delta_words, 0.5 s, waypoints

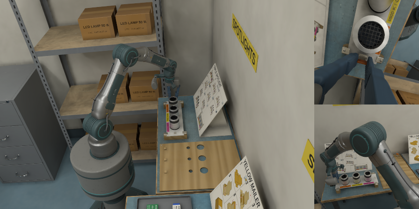R -15 1108 1553, -2 100 -1, -100 -2 1, 23. Base. Camera 1183, -6 60 80, 99 10 0

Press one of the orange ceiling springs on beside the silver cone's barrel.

R down 1 close 23 B500500500
